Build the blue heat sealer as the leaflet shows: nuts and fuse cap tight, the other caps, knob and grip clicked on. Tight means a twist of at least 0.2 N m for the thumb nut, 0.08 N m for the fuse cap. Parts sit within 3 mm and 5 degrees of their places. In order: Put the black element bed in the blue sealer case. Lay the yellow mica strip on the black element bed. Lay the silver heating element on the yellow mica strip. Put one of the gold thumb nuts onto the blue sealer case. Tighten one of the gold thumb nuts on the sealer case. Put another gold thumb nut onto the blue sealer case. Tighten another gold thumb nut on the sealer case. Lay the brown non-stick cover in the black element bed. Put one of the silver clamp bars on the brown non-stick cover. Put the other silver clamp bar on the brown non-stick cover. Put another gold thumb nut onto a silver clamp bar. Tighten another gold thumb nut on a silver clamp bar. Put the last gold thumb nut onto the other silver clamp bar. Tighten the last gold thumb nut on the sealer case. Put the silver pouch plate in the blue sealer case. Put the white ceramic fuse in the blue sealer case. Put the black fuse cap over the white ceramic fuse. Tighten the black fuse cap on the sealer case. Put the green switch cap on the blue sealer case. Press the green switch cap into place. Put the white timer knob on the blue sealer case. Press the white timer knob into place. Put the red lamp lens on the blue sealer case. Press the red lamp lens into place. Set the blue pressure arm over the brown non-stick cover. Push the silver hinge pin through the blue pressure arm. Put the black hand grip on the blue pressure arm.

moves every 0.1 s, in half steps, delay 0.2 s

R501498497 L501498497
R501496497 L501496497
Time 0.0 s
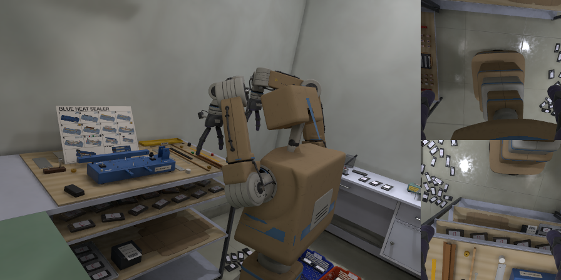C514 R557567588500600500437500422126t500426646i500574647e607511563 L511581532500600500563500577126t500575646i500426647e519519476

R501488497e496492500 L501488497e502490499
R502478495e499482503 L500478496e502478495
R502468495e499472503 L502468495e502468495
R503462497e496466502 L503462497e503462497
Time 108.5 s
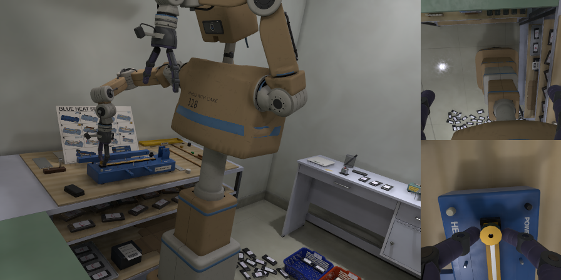C514 R394624567500600500441500580022t500480646i500518647e405531613 L465517459500600500431500573126t500575646i500426647e529450464

R504498500500554500500t500510496i500484493
R503498501500592500500t500516492i500474487
R503496501500610500500t500519492i500471486
R503496501500616500500
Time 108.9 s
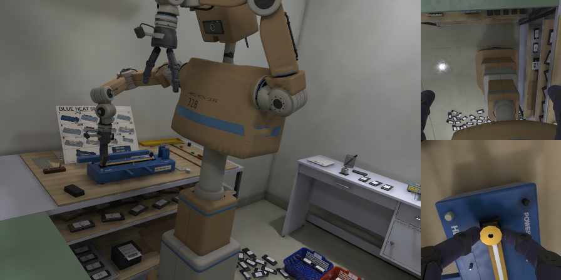C514 R394624567500600500465500594018t500482646i500517647e405532613 L465517459500600500431500573126t500575646i500426647e529450464

R503496501501616502500t500519492
R503496501501614502500
R503496501500614500500
R503496503500614500500
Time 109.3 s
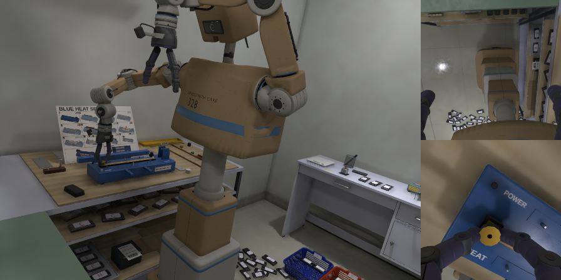C514 R394624567500600500547500588017t500482646i500515646e405532613 L465517459500600500431500573126t500575646i500426647e529450464

R503496503500614500500
R503496503500616500500
R503496503500616500500
R503496503502614499500
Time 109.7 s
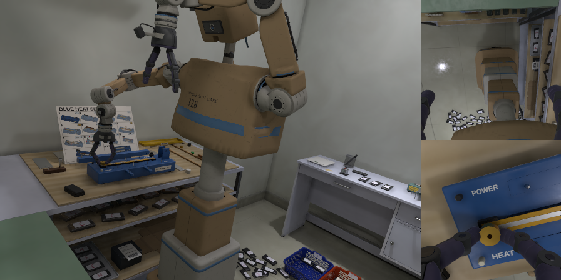C514 R394624566500600499597500523017t500482646i500515646e406533614 L465517459500600500431500573126t500575646i500426647e529450464

R504496505502614499500
R506496504500616500500
R506496504500614500500e499500498
R506496504500616500500
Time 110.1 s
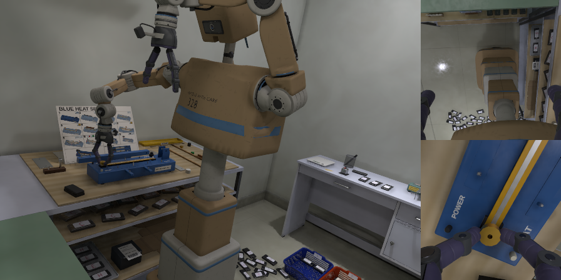C514 R394624566500600500582500443017t500482646i500516646e406534614 L465517459500600500431500573126t500575646i500426647e529450464

R506496504499614498500
R508496503499614498500
R507496501501616497500
R507496501502616499500
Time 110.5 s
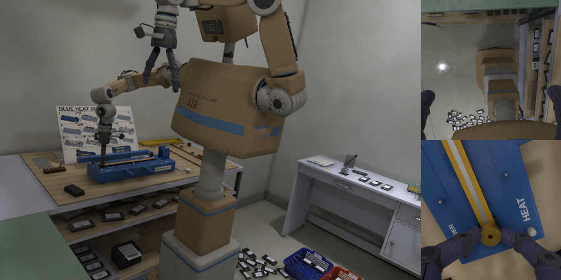C514 R394624566499600499512499401017t500483646i500516647e406534614 L465517459500600500431500573126t500575646i500426647e529450464

R507496501500614500500
R507496501500614500500
R506498499499614498500
R506498499499610498500e498500496
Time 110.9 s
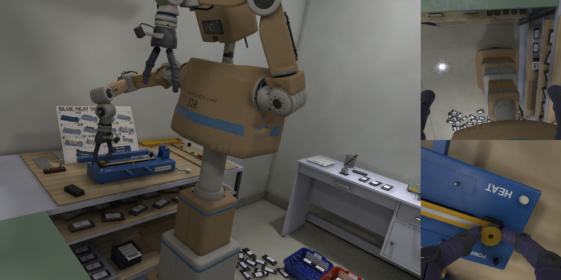C514 R394624567499600500434499425017t500483645i500516647e406535614 L465517459500600500432500573126t500575646i500426647e530450464

R506496499500586500500
R506496499500558500500
R506496499500544500500
R506496499500540500500
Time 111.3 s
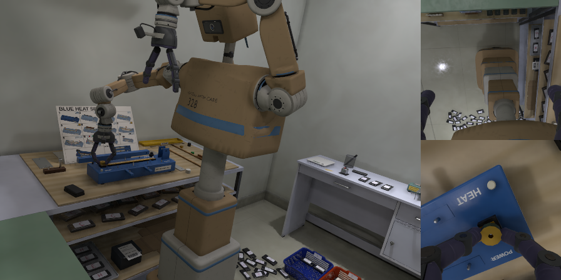C514 R394624567500600500401500485017t500483645i500516647e406535614 L465517459500600500431500573126t500575646i500426647e529450464

R505496498500540500500
R505496498499532498500e509526500
R504496498499518498500
hold
